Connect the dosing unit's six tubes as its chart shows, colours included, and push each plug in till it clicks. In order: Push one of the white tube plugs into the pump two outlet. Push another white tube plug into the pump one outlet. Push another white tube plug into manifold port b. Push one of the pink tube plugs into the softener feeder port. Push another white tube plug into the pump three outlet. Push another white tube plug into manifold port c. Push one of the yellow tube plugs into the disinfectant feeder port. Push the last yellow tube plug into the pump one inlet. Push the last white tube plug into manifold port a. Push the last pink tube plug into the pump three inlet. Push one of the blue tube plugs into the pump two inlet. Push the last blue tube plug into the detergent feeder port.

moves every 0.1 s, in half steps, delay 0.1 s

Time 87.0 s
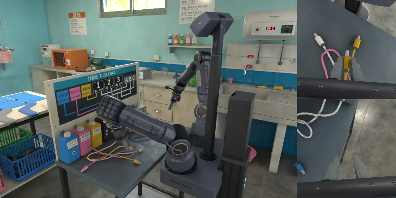C518 R539645642465593506517500599030e583539583 L468652508534594496487500401017e461569439

L470492527501432496500
L468496528501428496500
L466498527503428497500
L463500529503426499500
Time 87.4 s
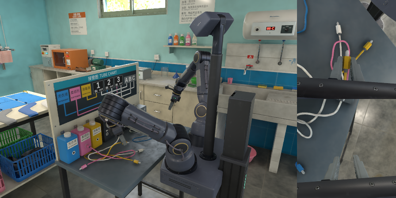C518 R539645642465593506517500599030e583539584 L462649514536593512531500405017e464566437

L463500529503428499500
L464500527503430497500
L464498527503428497500
L462498526503428499500
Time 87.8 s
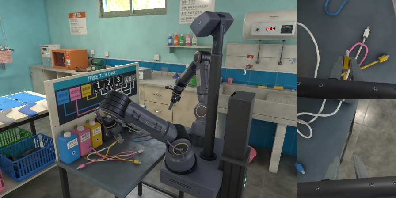C518 R539645642465593506517500599030e583539584 L455649520527592530575500433017e467563436

L462498526504428500500
L460498525504428500500e517476517
L458498525504426500500e518474524
L459498523504428501500
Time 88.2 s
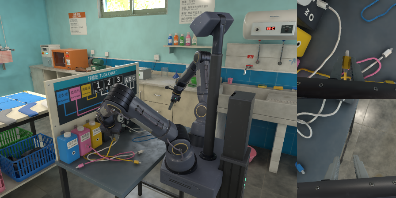C518 R539645642465594506517500599030e583539584 L446649526508590542598500480017e471557439

L460496521504426501500
L460496521504426501500
L460498519504428501500
L460500519504428501500
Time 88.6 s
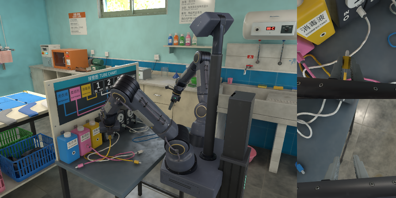C518 R539645642465594507517500598030e583539583 L437649530486589543595500531017e475551449

L461506517504430501500
L464516514502434501500
L472534511501446503500
L481546505501462503500
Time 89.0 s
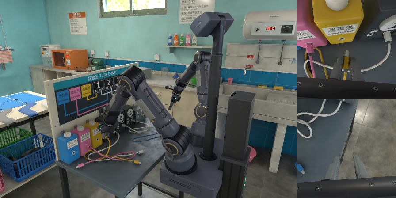C518 R539645642465594507517500598030e583539583 L429651534466588533569500573017e481546467

L489542500501478503500
L496526499
L501512496500498500500
R501498498
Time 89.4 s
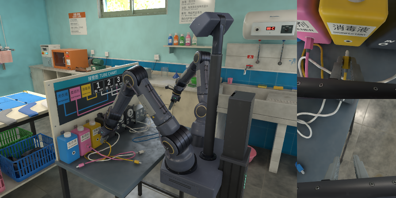C518 R539645642465594506517500599030e583539583 L426658536459587527555500584017e483547481

hold
hold
hold
hold
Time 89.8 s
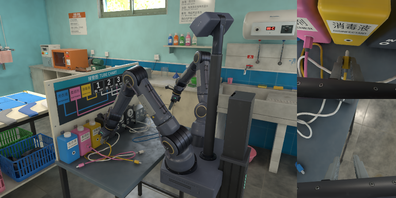C518 R539645642465593506517500599030e583539583 L427659535460588526555500584017e482547481

L500500500503498503500
L497502501505498508500
L494502504506498511500
L486500509505498510500
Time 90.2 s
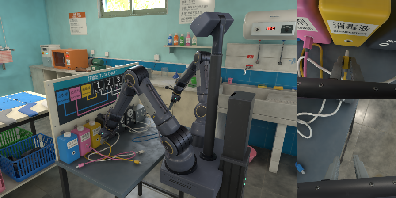C518 R539645642465594506517500599030e583539583 L426659536457586528554500584017e485547485

L477498515503500508500
L469498518503500503500
L467500519
L467498517e460518480
